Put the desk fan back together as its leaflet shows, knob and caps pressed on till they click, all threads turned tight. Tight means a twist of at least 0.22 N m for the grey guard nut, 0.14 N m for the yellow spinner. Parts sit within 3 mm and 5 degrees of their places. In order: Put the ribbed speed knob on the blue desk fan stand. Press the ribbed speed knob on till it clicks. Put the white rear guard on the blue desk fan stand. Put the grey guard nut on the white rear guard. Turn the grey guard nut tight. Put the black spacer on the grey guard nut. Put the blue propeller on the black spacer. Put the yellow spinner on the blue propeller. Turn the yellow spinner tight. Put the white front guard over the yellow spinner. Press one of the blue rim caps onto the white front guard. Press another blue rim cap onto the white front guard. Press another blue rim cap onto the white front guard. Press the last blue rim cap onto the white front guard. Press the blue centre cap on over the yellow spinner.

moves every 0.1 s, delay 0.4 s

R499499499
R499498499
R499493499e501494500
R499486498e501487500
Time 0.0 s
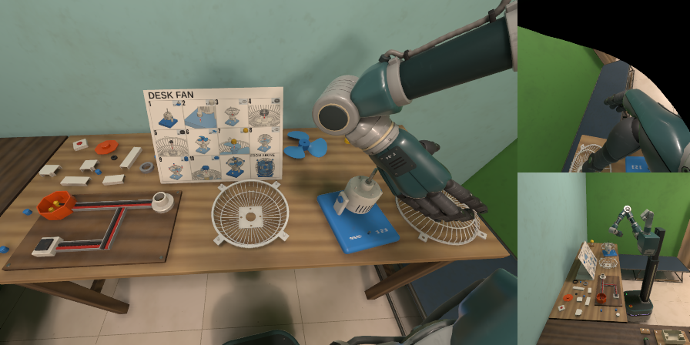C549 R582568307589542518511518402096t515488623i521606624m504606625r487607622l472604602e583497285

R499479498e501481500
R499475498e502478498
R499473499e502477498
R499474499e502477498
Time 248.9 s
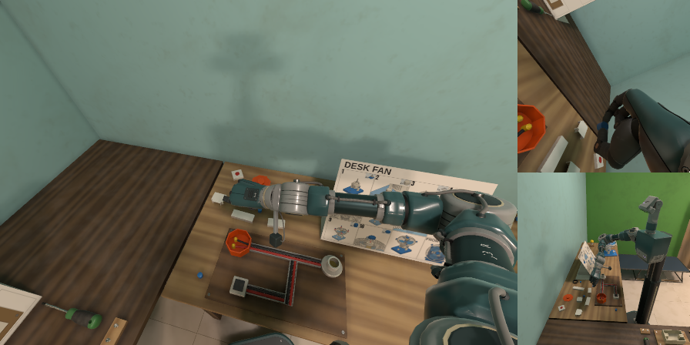C549 R487641341476587543405470509004t517533606i518560608m506545562r490542556l478541551e597589298

B497458426
B497456421
B496454418
B496453415
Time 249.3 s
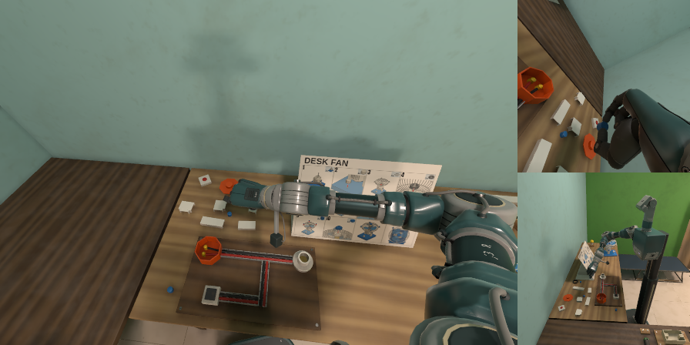C549 R487641341476587543405470509004t517533606i518560608m506545562r490542556l478541551e599589297

B496453414
B497454415
B497455419
B497457423
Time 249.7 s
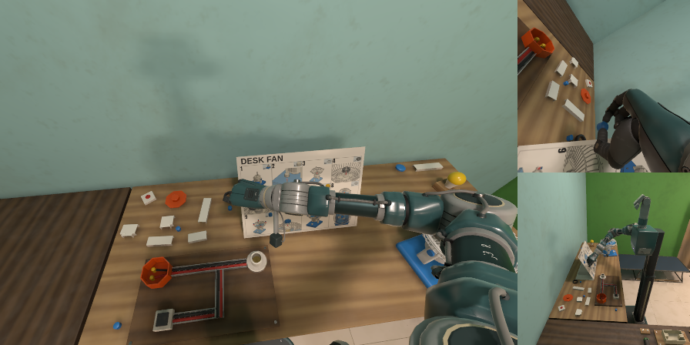C549 R486641341476587543405469509004t517533606i518560608m506545562r490542556l478541551e593589299

B497460429
B498464435
B499469444
B499474453
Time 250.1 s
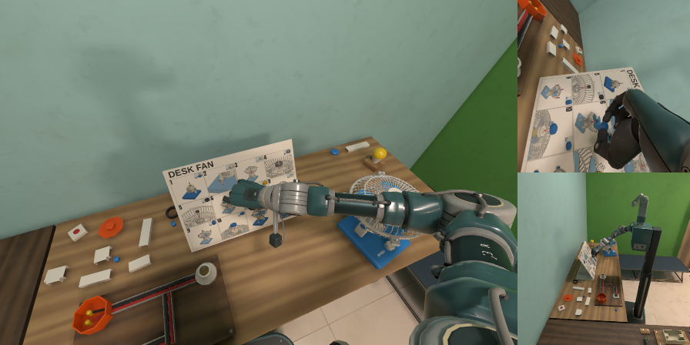C549 R486641341476587543405469509004t517533606i518560608m506545562r490542556l478541551e598589297

B499480464
B500486475
B500493486
hold
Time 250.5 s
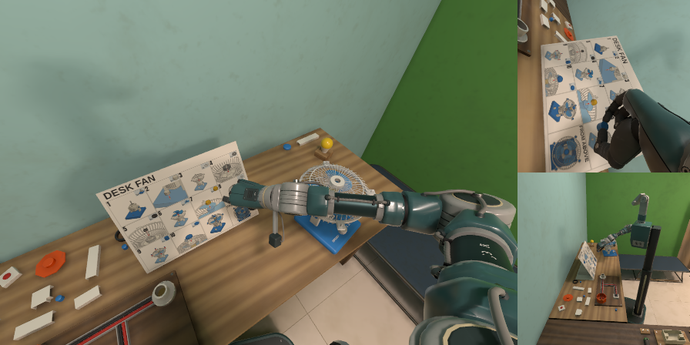C549 R485641341476587543405469509004t517533606i518560608m506545562r490542556l478541551e597589297

hold
hold
hold
hold
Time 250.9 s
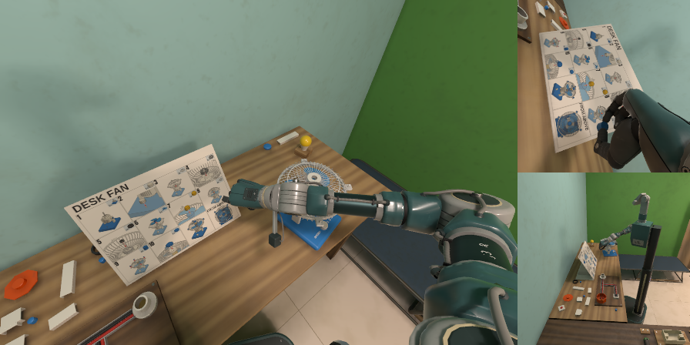C549 R485641341476587543405469509004t517533606i518560608m506545562r490542556l478541551e597589297

R500488497
R500475496
R507463499501499499500
R516458505501498498500
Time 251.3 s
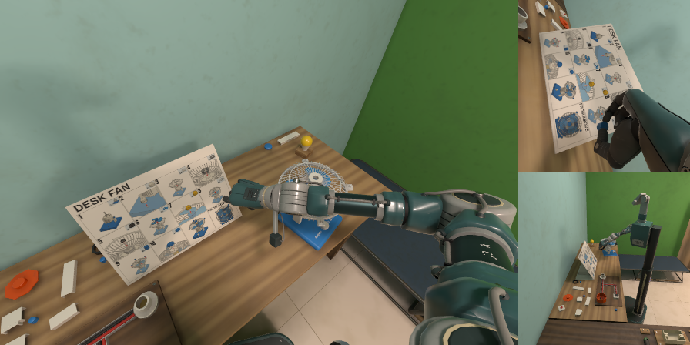C549 R486641341476587543405469509004t517533606i518560608m506545562r490542556l478541551e598589297

R526458514501498497500
R532463520502499496500
R536470525503499493500
R538476527504499491500
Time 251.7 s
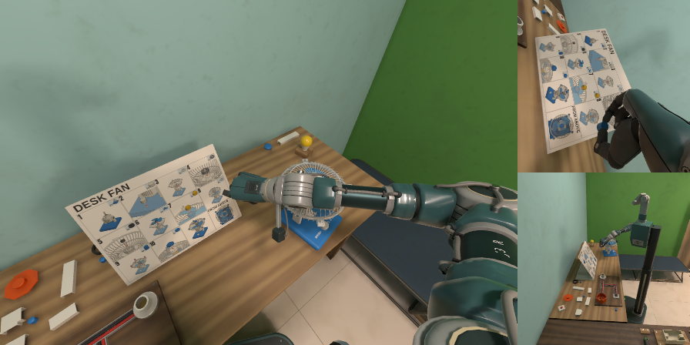C549 R489628342477587544405471508004t517533606i518560608m506545562r490542556l478541551e602580298

R540482530504499491500
R541488531503499492500
R542494532501498491500
R542498534497498491500
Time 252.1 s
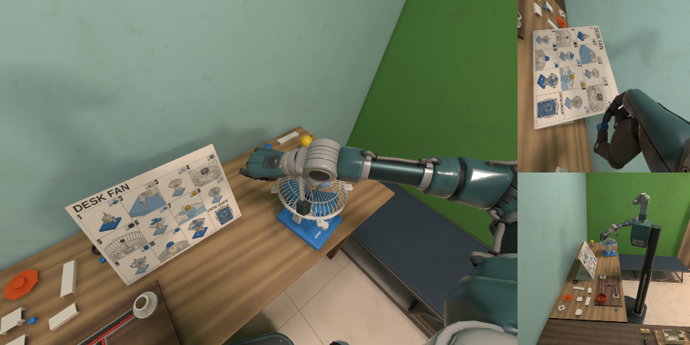C549 R504616352483587547402479505004t517533606i518560608m506545562r490542556l478541551e608564294

R541505535487498491500t502507497i502492495r500501500l500501500
R539511536479497492500
R534516534475497494500
R530520531474497496500
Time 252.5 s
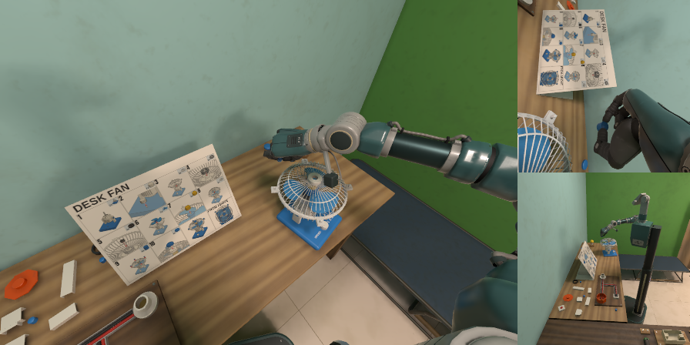C549 R521613365492588547400490502004t517533606i518560608m506545562r490542556l478541551e610561291

R526524525478498497500
R522526521484498498500e464511528
R517524514491499499500e472510521
R512519509496499499500
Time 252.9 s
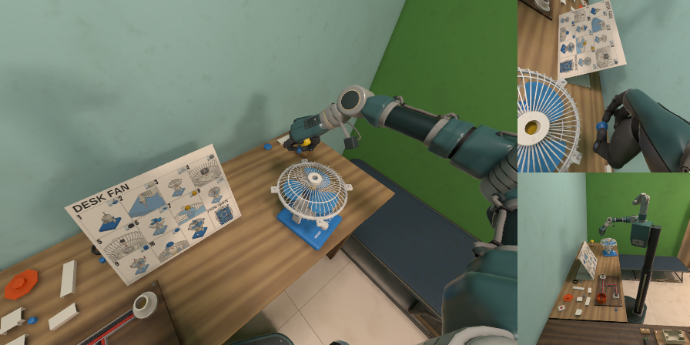C549 R536619378499599516400499499004t519533606i519559607m506545562r490543556l478542551e600563302

R506512504
R502505501
hold
hold
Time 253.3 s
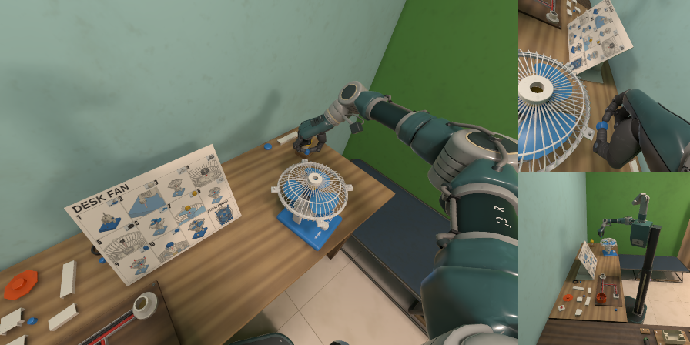C549 R544629384499600500400499496004t519533606i519559607m506545562r490543556l478542551e589567311

R499505496
R498510495t500510495i501489493
R498509495t500511495
Rt501512494i503488493
hold
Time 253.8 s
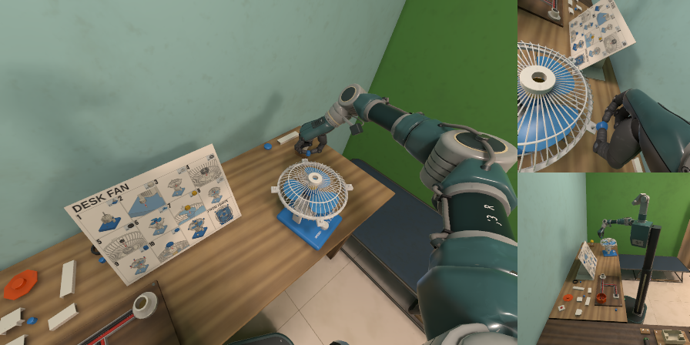C549 R544630385500600500400500496004t519533606i519559607m506545562r490543556l478542551e589568311

hold
hold
hold
hold
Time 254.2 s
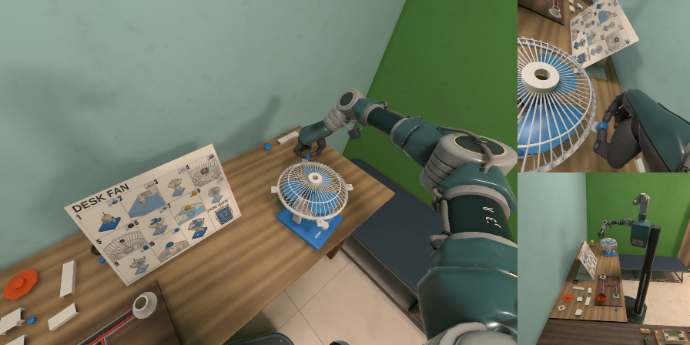C549 R544633384500600500400500497004t518533606i520559607m506545562r490543556l478542551e589569311

hold
R498500499
R497501500
R496503501
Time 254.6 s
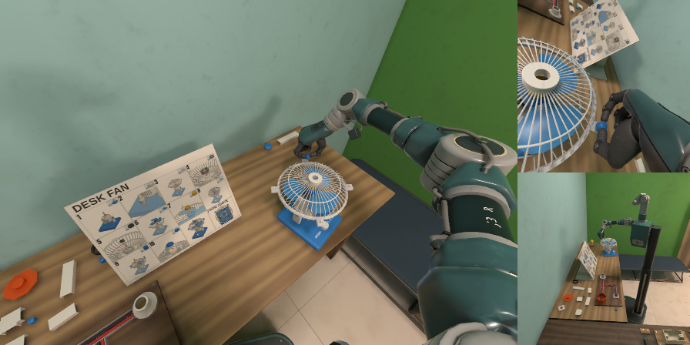C549 R544633384500600500400500497004t518533606i522559608m506545562r490543556l478542551e589569311

R496504501
R498504499
R499503498
R500502498
hold
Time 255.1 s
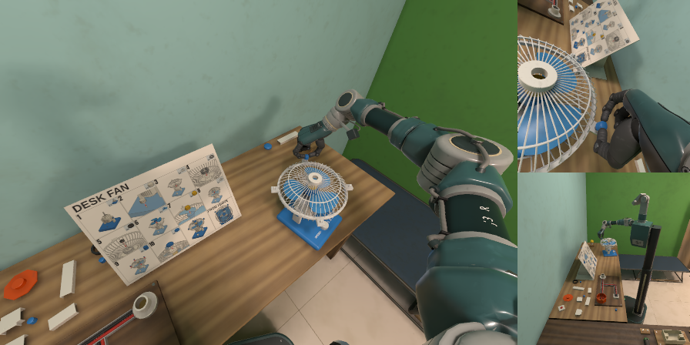C549 R543634385500600500400500497004t518533606i522559608m506545562r490543556l478542551e587569312

hold
Rt503512494i499487492
hold
R499500498t503516492i499484490
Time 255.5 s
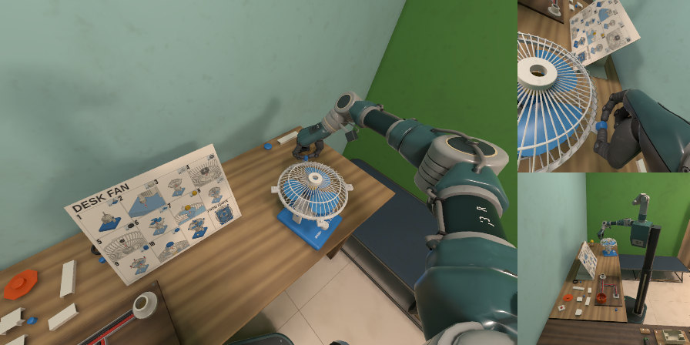C549 R543635385500600500400500497004t518534606i522559608m506545562r490543556l478542551e587570312

R499502498i498484489
R500504498t503517491i499483489
R499505499i503484490
R500507499
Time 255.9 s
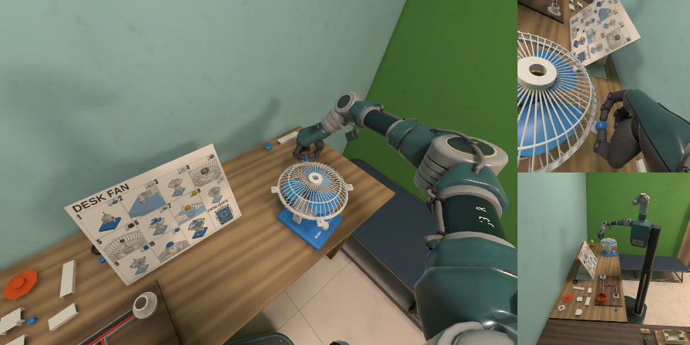C549 R543635385500600500400500497004t518533606i523559608m506545562r490543556l478542551e587570312

R500509499
R500509499500501499500
R500509499
R500506499
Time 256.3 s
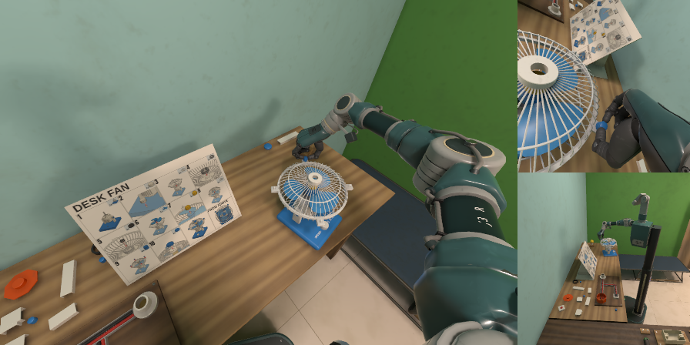C549 R543636385499600500400499497004t520533606i518559607m506545562r490543556l478542551e587571313

R500503499
R500499499
R500496499
R500495499
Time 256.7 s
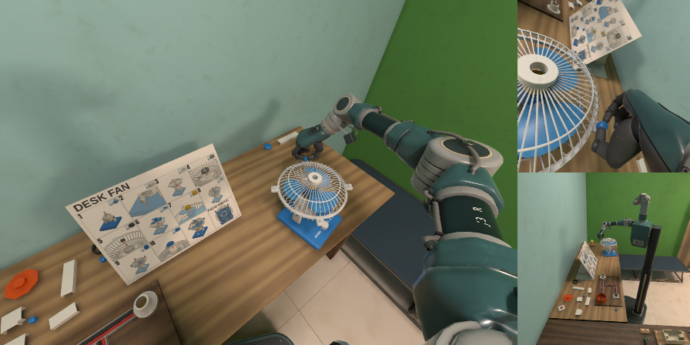C549 R543637386500600501400500497004t521533606i518559607m506545562r490543556l478542551e587571313

hold
hold
hold
hold
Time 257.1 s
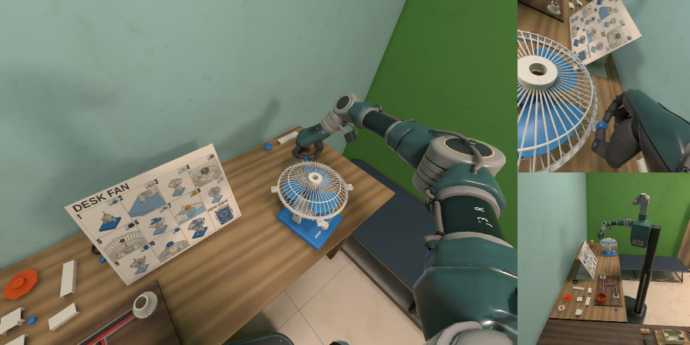C549 R543636385500600500400500497004t521534607i518559607m506545562r490543556l478542551e587571312

R499497498t499517490
hold
R499497498
hold
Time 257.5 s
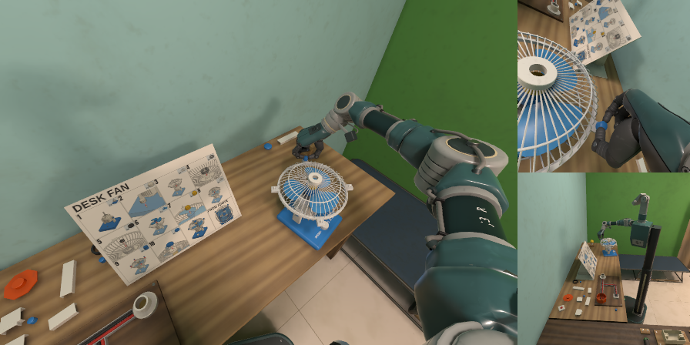C549 R543636385500600500400500497004t521533607i518559607m506545562r490543556l478542551e587570312

hold
hold
R499498499
R499497499
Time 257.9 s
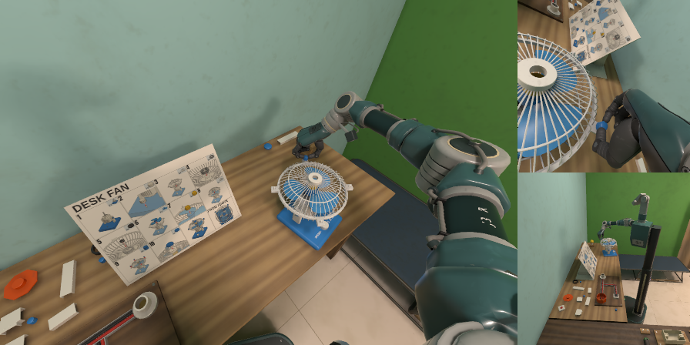C549 R543635385500600500400500497004t520534607i518559608m506545562r490543556l478542551e588570311

hold
hold
hold
R499495498
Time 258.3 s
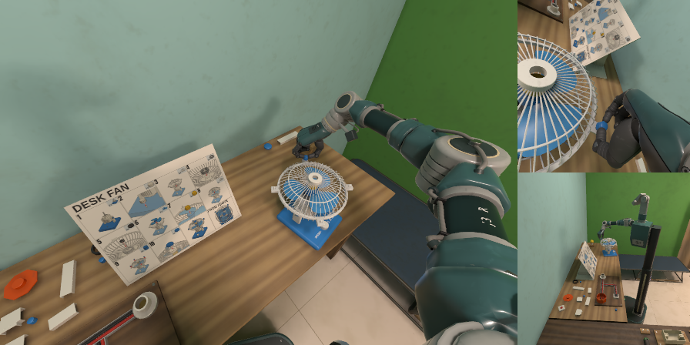C549 R543634385500600500400500497004t520534607i518559608m506545562r490543556l478542551e588570312

R499491498501500500500
R499489498506500500500e509494495
R500492497510499500500e515494490
R500497497e510497492
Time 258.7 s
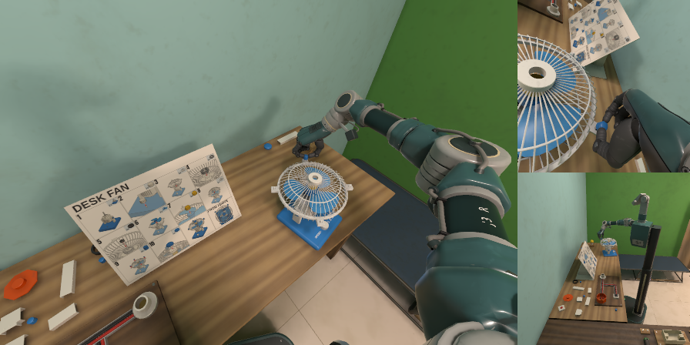C549 R543634385500600500400500497004t519534607i518559608m506545562r490543556l478542551e588570311

R499503497503500500500e502501499
R498506499
R499506499
R499505498
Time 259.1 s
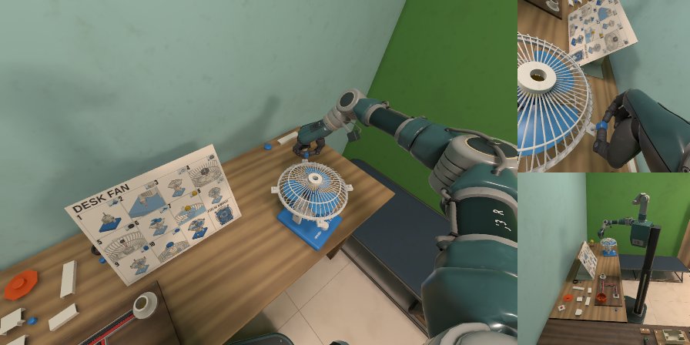C549 R543631385500600509400501497004t519534607i518559608m506545562r490543556l478542551e593568309

R499504498
R499504498
R499503499
R500502499
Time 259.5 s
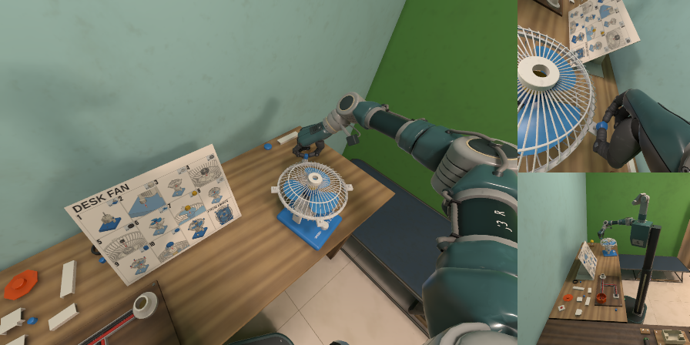C549 R543634385500600510400500497004t519534607i518559608m506545562r490543556l478542551e592568308

hold
Rt500517490
hold
hold
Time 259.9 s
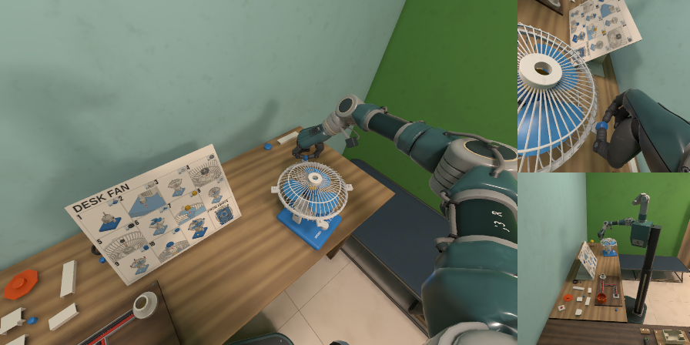C549 R543635385500600510400500497004t519534607i518559608m506545562r490543556l478542551e592569309

R499502499
R499503499
R500505499
R500506500
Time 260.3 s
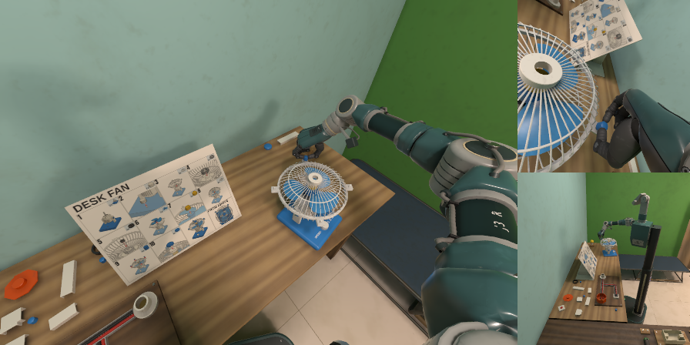C549 R543635385500600510400500497004t519534607i518559608m506545562r490543556l478542551e592569309

R499507500
R500508500
R500508500500500500500
hold
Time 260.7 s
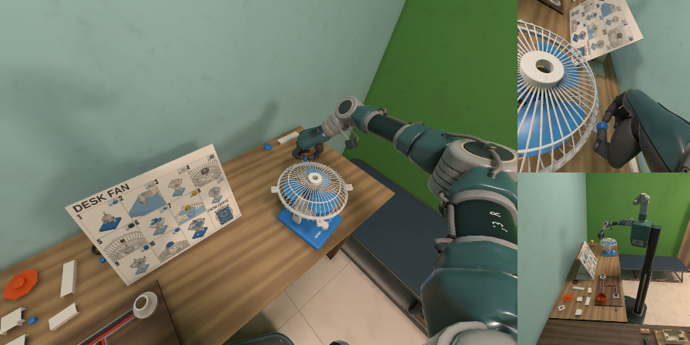C549 R543637385500600510400500497004t518534606i518559608m506545562r490543556l478542551e592570309

hold
R500503499
R500500499
R500497500
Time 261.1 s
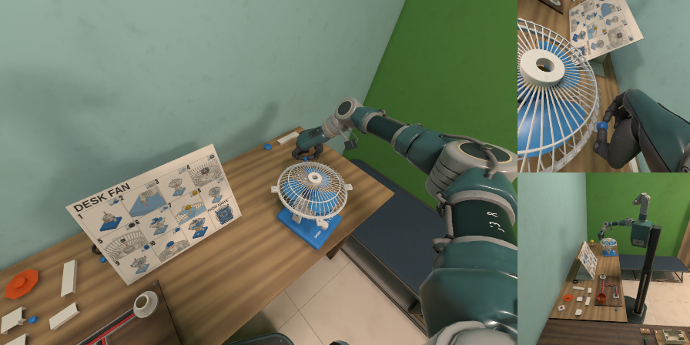C549 R543637386499599510400499497004t518533606i518559607m506545562r490543556l478542551e592571310

R500494499
R500493500
hold
hold
R499497499t500509496i502491495
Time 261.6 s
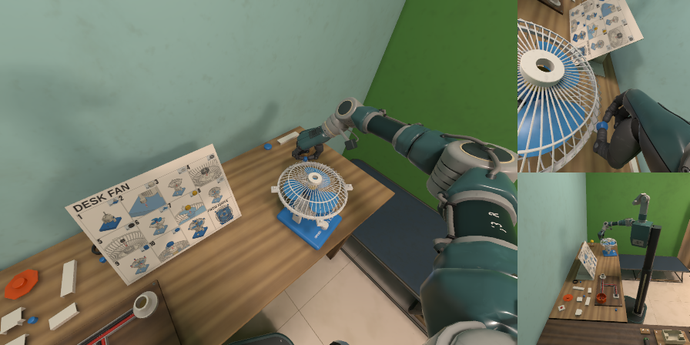C549 R543637385500600510400500497004t518533606i518559608m506545562r490543556l478542551e592570309

R499499499t500500499i500499500
Rt500499500i500501500
Rt500498500i500502500
Rt500497501
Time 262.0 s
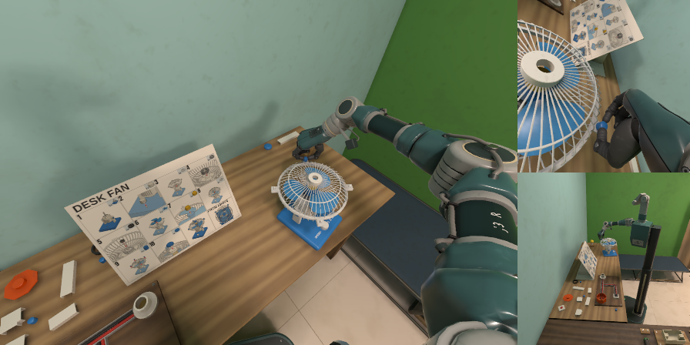C549 R543636384500599510400500497004t518534607i518560608m506545562r490543556l478542551e592570308

Rt500496501i500502499
R499499498t499495500i499506499m500499504r500498503l501498502
Rt499497499i499505499m500498507r500499503l500499503
Rm500498507r500498506l501498505
R499498498t499498499i499502500m500500506r500500504l500499504
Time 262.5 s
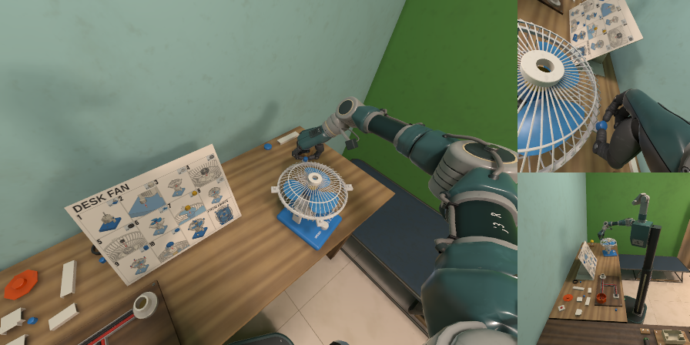C549 R543636385500599510400500497008t519531607i518562608m506545562r490543556l478542551e592570308

R499494498t499497500i499503500m500500505r500500502
R499488498i500502500r500500502l500500502
R499482499
R499477498r500500502l500500502
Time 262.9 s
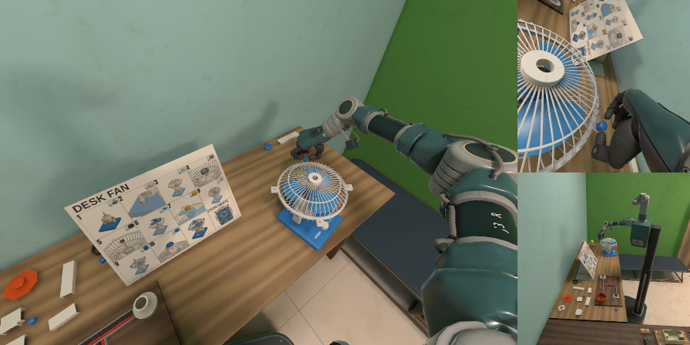C549 R543636385500599510400500497014t517527606i517567607m506543570r490541562l479540556e592570308

R499474498r500500502
R499474498e501486502
R499482499r500499501l501499501e499490502
R499492499r500499501
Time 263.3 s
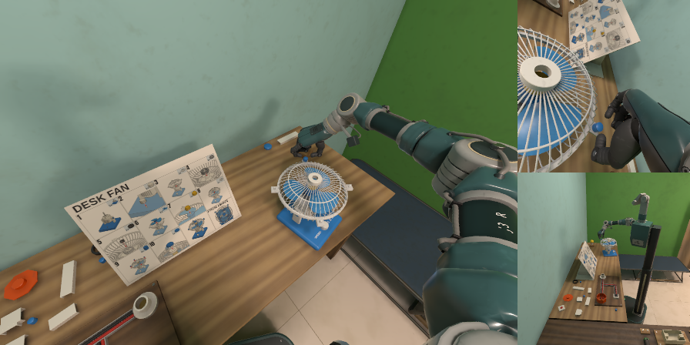C549 R543631385500599510400500497017t517524606i517569607m506543574r490541564l478540558e594568308

hold
hold
hold
R492492492
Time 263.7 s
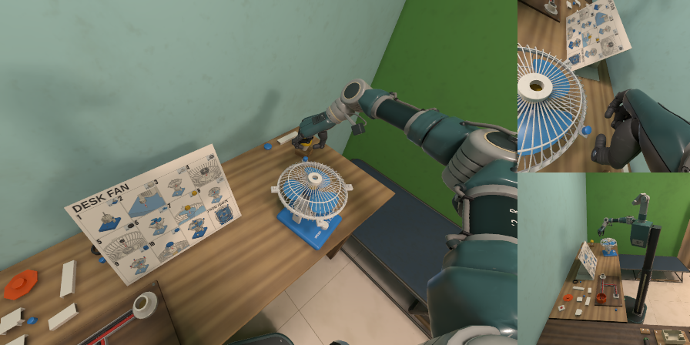C549 R543623385500599510400500497017t517524606i517569607m506543574r490540566l479539560e594564308

R485485485502500500500
R479478476509502500500
R475477470517504501500
R473479466523508504500
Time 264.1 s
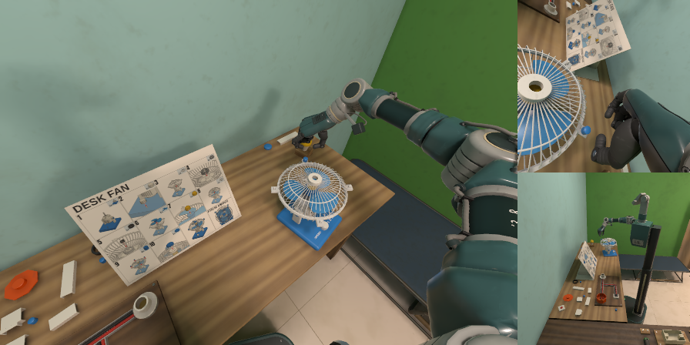C549 R543623384500600510400500497017t517524606i517569607m506543574r490540566l479539560e595564307

R473483466524511508500
R472487469519513511500
R472492473512513512500
R471495476507513513500
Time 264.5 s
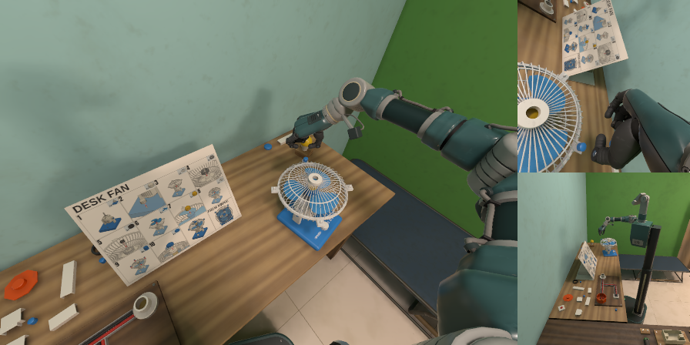C549 R535615375500597526400500501017t517524606i517569607m506543574r490540566l479539560e606560296

R468498476502514514500
R465500476498515517500e498523499
R460504478495516518500e493534505
R456508481494518519500e486541511
